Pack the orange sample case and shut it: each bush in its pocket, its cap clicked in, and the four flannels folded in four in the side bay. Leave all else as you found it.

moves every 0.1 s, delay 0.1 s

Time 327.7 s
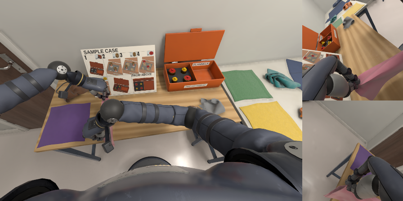C558 R447631285500600500401500485000t513538625i523545624m506549626r490543556l478542551e545611299 L440631336500600500401500485000t513459624i524455624m506452625r490457556l478458551e376570270 E492558

R510516501 L510516501
R512516501500500501500 L512516501500500502500
R514514502500500503500 L514514502500500503500
R516512502500500505500 L516512502500500504500
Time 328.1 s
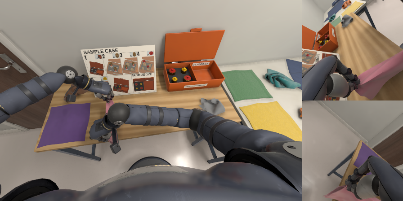C558 R452637285499600500401499484000t513538625i523545624m506549626r490543556l478542551e553613297 L445638336498600499401498485000t513459624i524455624m506452625r490457556l478458551e379573273 E492558

R517511503499500506500 L518510502500500505500e510500515
R518511503499500506500 L518510502500500506500
R518510503499499505500 L517510503499500506500
R517511502499499505500 L517511502499500505500
